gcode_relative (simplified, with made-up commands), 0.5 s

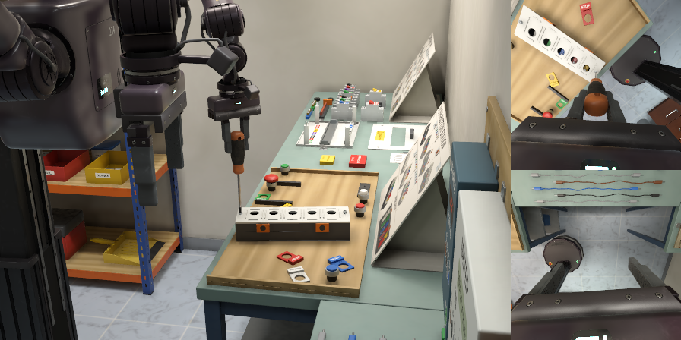R 381 -483 428, 0 0 -100, 0 -100 0, 110. L 344 201 234, 1 -1 -100, -84 -55 0, 31. Base. Camera 612 -1199 711, -15 92 -35, 99 14 -4

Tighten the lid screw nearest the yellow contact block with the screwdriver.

T2 G91 G1 X-1.9 Y-4.4 Z-0.6 A0.3 B-0.5 C62.2 S21.7
